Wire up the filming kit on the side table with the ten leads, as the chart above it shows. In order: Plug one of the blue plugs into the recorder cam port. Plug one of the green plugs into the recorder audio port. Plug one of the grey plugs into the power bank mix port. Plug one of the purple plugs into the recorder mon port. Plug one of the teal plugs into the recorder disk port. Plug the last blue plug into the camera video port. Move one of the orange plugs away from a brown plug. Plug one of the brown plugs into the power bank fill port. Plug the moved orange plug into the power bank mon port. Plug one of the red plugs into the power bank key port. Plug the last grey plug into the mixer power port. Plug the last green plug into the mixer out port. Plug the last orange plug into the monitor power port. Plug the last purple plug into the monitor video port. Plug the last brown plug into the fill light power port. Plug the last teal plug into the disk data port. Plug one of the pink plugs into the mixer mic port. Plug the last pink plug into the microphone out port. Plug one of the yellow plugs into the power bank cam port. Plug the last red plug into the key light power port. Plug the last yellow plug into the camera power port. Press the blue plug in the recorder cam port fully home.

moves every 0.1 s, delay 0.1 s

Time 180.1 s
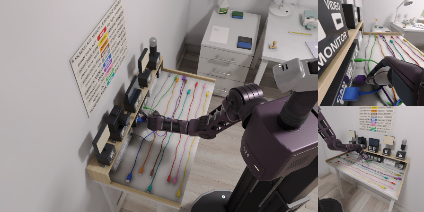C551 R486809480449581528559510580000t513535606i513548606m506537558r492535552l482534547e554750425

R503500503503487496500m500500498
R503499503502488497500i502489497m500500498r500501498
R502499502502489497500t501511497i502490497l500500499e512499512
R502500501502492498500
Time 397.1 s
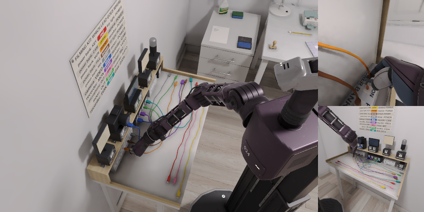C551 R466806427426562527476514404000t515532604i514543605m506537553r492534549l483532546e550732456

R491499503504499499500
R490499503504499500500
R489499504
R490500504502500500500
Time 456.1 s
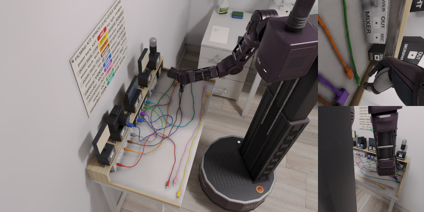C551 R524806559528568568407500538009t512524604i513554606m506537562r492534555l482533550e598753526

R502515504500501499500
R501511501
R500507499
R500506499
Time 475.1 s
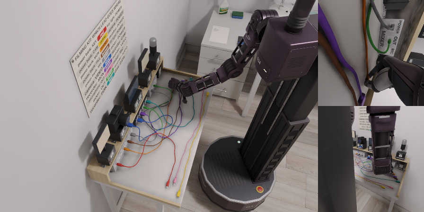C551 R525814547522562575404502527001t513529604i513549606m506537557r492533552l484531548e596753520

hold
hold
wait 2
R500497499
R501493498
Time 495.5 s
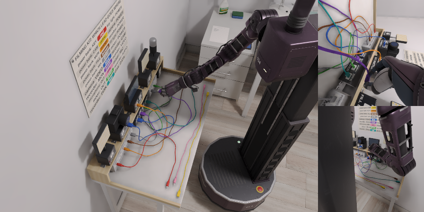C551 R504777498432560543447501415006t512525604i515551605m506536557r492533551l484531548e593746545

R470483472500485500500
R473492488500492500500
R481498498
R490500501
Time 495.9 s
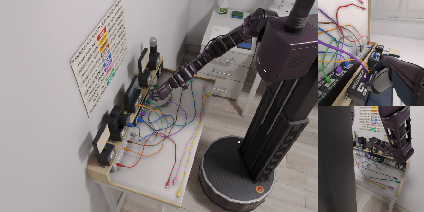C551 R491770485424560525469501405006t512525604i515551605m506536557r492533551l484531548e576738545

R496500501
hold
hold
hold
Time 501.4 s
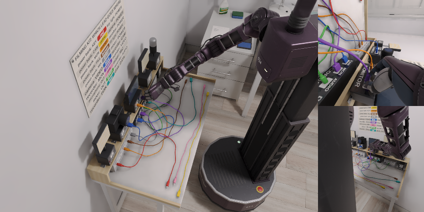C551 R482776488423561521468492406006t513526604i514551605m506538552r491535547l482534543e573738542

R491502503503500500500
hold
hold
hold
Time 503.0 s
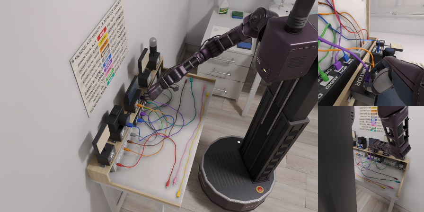C551 R482776489424561523467495406012t512522604i514556605m506538553r491536547l482535543e573738542

R515489494t500497500i499504500m500498506r500499504l501498503
R522485494500502500500t500500501i499501500m500499506r500498504l501499504
R531491505500509499500m500500505r500499505
R538500518500517499500t500501500l500500502
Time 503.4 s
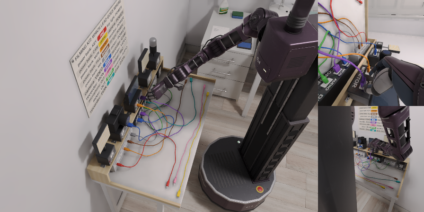C551 R490772488425561526463495407016t512520605i513559605m506536560r492534552l482533547e579741544

R539510531500525499500r500501503
R537517538500530498500m499500501r500500502l500500501
R533521539500532498500l500500501
R530521537500533498500r500500501l500500501
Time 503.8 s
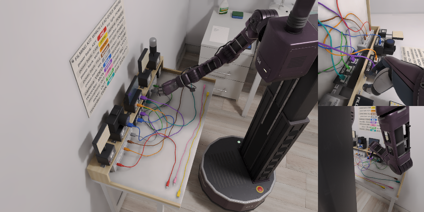C551 R504777502439563548436495424015t512520604i513559605m505536562r492534555l482533548e594748542

R529520536500533498500m500500501l500500501e531513475
R528519535500533498500
R527519535499533498500l501500501
R527519536499533498500
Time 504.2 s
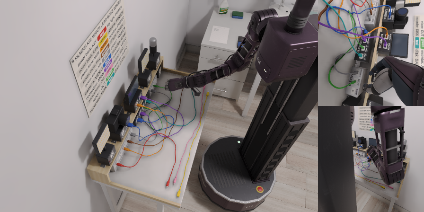C551 R517786519472566570406497465015t512520604i513559605m505536562r492534556l482533550e609754530

R528521538499533498500
R530522540499533498500
R531522541499531499500
R531523541499528499500
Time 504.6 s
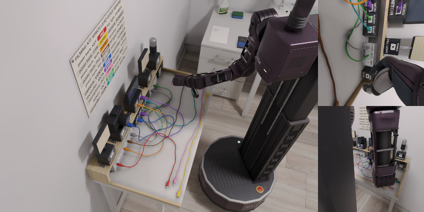C551 R530794536507567574401499510015t512520604i513559605m505536562r492534556l482533550e614755524

R526523534499521499500
R520521524499514499500
R511515513
R504510504500502500500
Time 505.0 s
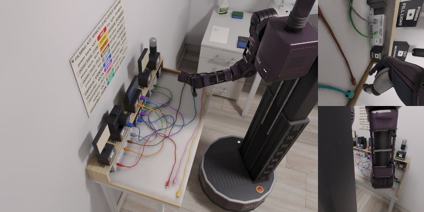C551 R539802547523568569405500531015t512520604i513559605m505536562r492534556l482533550e615755523

hold
hold
R499500499
hold
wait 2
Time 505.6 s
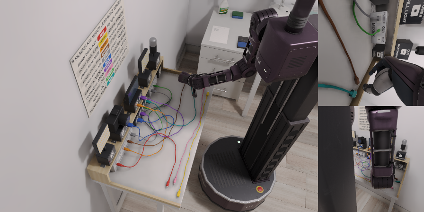C551 R539804548523568569405500532015t512520604i513559605m505536562r492534556l482533550e615755523

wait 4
Rt500502500i500497500
Rt501510498i501490498m500500498r500500498l500500499
Rt500503499i500496499m500501500r500500499l500499500
Rt501511497i501489497m500500499r500500498l500500499
Rt500500501i500499500m500500501r500500501l500500501
Rt500508498i501492498m500500499r500500499l500500499
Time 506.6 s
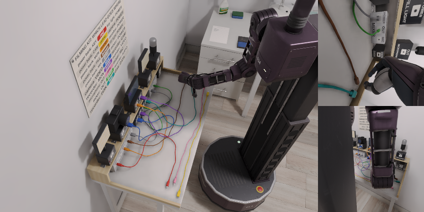C551 R539804548523568569405500532002t513529602i513549603m505537561r492534554l482533549e615755523

Rt499494502i499506502m500500501r500500501l500500501
Rt500495502
Rt500494502
hold
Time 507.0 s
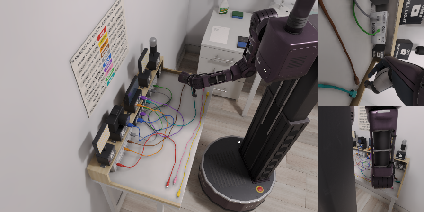C551 R539804548523568569405500532007t513525604i513553605m505536562r492534555l482533550e615755523

hold
R501504504
R503509509
R504515511500500499500
R503518509
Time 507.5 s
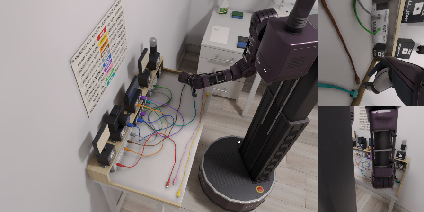C551 R540806550523568569405500532008t513525605i513554605m505536563r492534555l482533550e615755525

R501515504500500499500
R500510500
R500508499
R501507499
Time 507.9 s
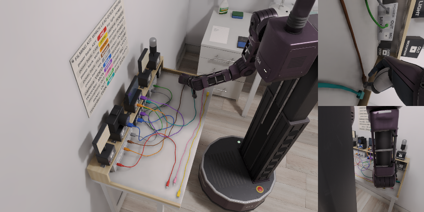C551 R540811552524568569405501532008t513525605i513554605m505536563r492534555l482533550e614755525

R501504499
hold
R500500499
hold
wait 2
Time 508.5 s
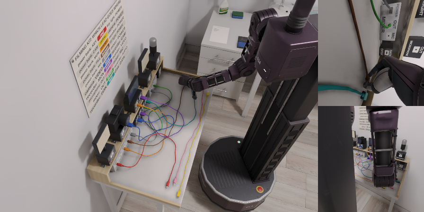C551 R540813552524568569405501532008t513525605i513554605m505536563r492534555l482533550e613755525

R500501499
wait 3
Rt500506500i501495500
hold
Rt500506500i501495500
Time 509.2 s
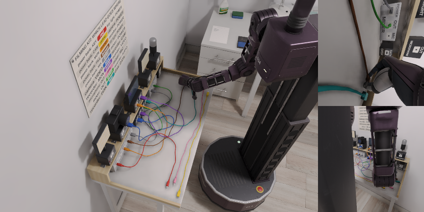C551 R540814552524568569405501532005t513527605i513553606m505536562r492534555l482533550e613755525

Rt500505500i501493500
Rt500503499i500495499
Rt501511496i502488495m500500498r500500499l500500499
Rt502518492i504481491m500500497r500500497l501500498
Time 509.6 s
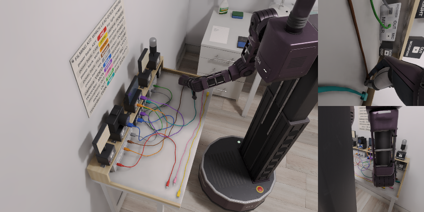C551 R540814552524568569405501531001t512530605i513551606m505536562r492534555l482533550e613755525

Rt502521491i504479490
R501501499m500500497l501500498
Rt504519492m500500497r500500498l500500498
Rr500500498
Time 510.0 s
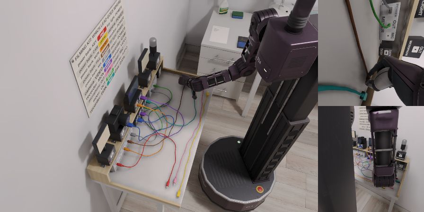C551 R540813552524568569405501532000t511532604i515550605m505537559r492534553l483533548e613755525

Ri502483493l502498500
hold
hold
Rl501499501
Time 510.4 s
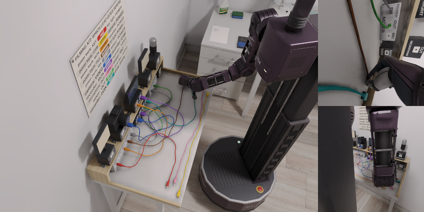C551 R540814552524568569405501531000t512531604i513550605m505537557r492534551l484531547e613755525

Rt502519492
hold
hold
hold
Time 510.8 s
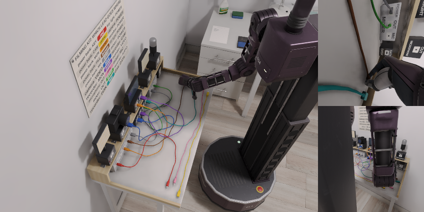C551 R540814552524568569405501532000t511532604i513550605m505537557r492534551l484530548e613755525

hold
hold
R500495499e501499504
R499489498500499500500
R495479494500494500500
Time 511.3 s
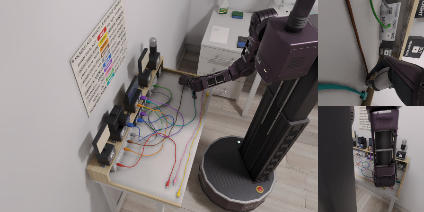C551 R540812552524568569405501531000t511532604i513550605m505537557r492534551l484530548e614755526

R491470489500487500500
R485465482500478501500
R482465477500471501500
R480469477500468500500
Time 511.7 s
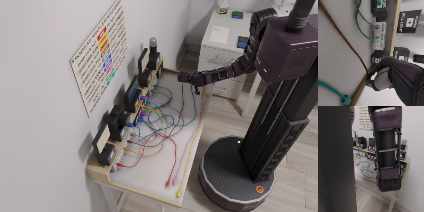C551 R534799546503568573400501504000t511532604i513550605m505537557r492534551l484530548e619753532

R480472477500466500500e502488539
R481476478500467500500e497485543
R481477479500466501500
R481478479500466501500
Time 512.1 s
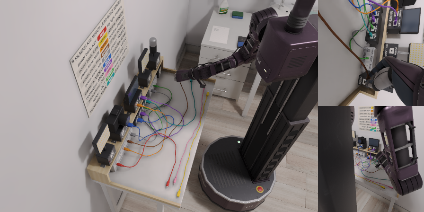C551 R525788536470568567409501458000t511532604i513550605m505537557r492534551l484530548e618748548

R480478479500466500500
R479477479499466500500
R477475479499466500500
R474473478499467500500
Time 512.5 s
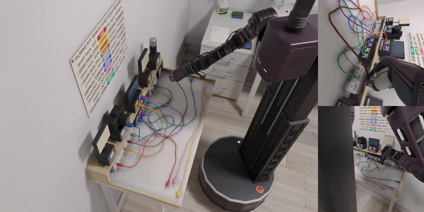C551 R517779527442568545439500421000t511532604i513550605m505537557r492534551l484530548e607735566

R471472479499469500500
R469479487499477500500
R469487496500487500500
R476494501500494500500
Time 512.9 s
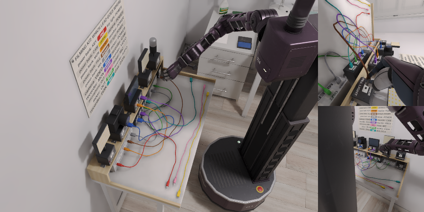C551 R504771520431568524468500405000t511532604i513550605m505537557r492534551l484530548e589721574

R486498502
R495500502
hold
hold
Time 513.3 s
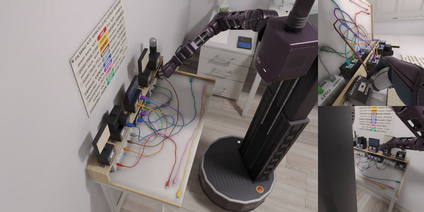C551 R501770521430568522470500405000t511532604i513550605m505537557r492534551l484530548e586719574

hold
hold
R497506500499501499500
R494512500499503498500
R493514501499503498500
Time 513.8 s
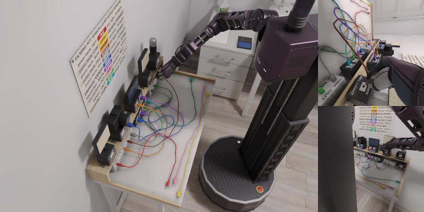C551 R499773521431569522468500405000t511532604i513550605m505537557r492534551l484530548e585721573

R493512501500503498500
R494508502
R495504501
hold
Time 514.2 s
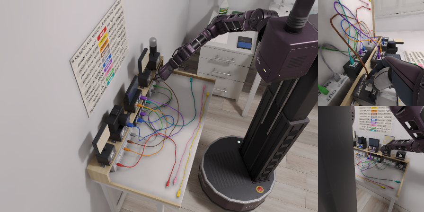C551 R497777522433570524466500406000t511532604i513550605m505537557r492534551l484530548e583722570

hold
hold
hold
hold
hold
R501499499
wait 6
R500500499
R498500499500501500500
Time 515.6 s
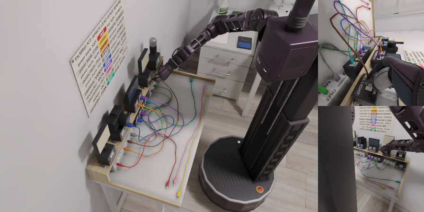C551 R497777522433570524466500406000t511532604i513550605m505537557r492534551l484530548e583722570

R497500500
R496499500
R496499501
R496500501
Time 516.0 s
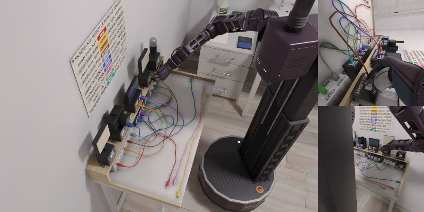C551 R495777523434571525465500406000t511532604i513550605m505537557r492534551l484530548e583722570

R497500500500500501500
hold
hold
hold
hold
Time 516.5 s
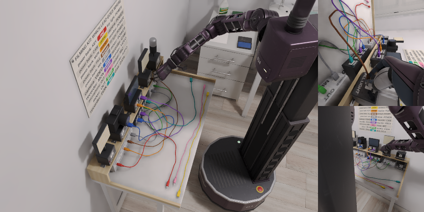C551 R495777523433570525465500406000t512532604i513550605m505537557r492534551l484530548e582722569

R498499500t502511496i502489496m500500504r500500503l499502502
R497499501t503523489i504477489m500500502r500501501l499502501
R496499501t505532482i506468481m500500499r500501499l500501499
R495500501i506468481
R495500502m500500497r500500498l500500498
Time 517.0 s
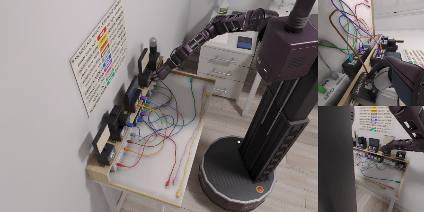C551 R494776523433570524465499406000t513532604i514550605m505537558r492534552l483532548e581722569

R494499502m500500497r500500498l500500498
R493499503r500500498l500500498
R493500503
R493500502500500500500m500501498r499501498l500501498
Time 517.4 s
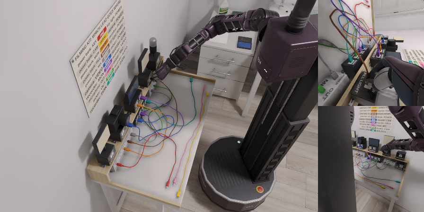C551 R493776523433570524465499406000t513533604i514550605m505537555r492534549l483532546e580721569

hold
hold
R498500501t502524488i504475487
R499500500t501509497i501491497
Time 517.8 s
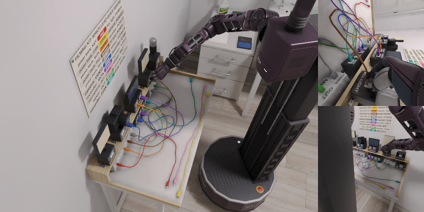C551 R493776523433571524466499406000t513533604i514550605m505538553r491535548l482533544e580721569

R500500500500500500500t500499500i500501500m500500501
R502500499t500497500i499503500
R504498498t501495500i500504500
R507495496t500491500i499505499m500498503r500500503l500500503
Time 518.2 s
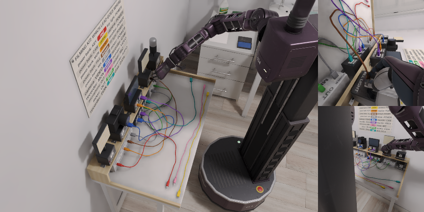C551 R493776524433571524466499406003t512530604i513554606m505538554r491535548l482533544e581721570

R514489494i499504500m500499503r500499503l500499503
R522486493500502500500i499501500m500500505l500500505
R534493499500510501500t500499500m500500505r500498503
R544504507501519502500m500500502
